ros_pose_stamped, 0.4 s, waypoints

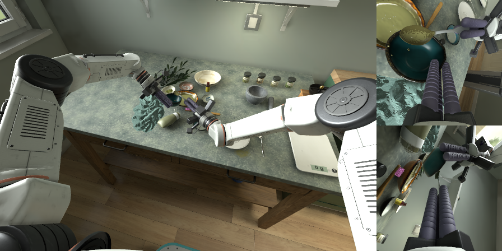R 718 184 111, 64 76 -2, -75 64 15, 8. L 711 274 80, -11 -72 -68, -54 -53 65, 10. Camera 132 24 646, 63 17 -76, 26 -96 0
right_pose: {position: {x: 0.7184, y: 0.1839, z: 0.1105}, orientation: {x: -0.252, y: 0.668, z: 0.341, w: 0.611}}
right_gripper: {position: 0.0079}
left_pose: {position: {x: 0.7108, y: 0.2743, z: 0.0799}, orientation: {x: 0.873, y: -0.280, z: 0.062, w: 0.394}}
left_gripper: {position: 0.0102}

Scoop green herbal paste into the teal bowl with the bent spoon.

right_pose: {position: {x: 0.7108, y: 0.1868, z: 0.1084}, orientation: {x: -0.252, y: 0.667, z: 0.343, w: 0.612}}
right_gripper: {position: 0.0001}
left_pose: {position: {x: 0.7114, y: 0.2736, z: 0.0796}, orientation: {x: 0.873, y: -0.280, z: 0.063, w: 0.394}}
left_gripper: {position: 0.0005}
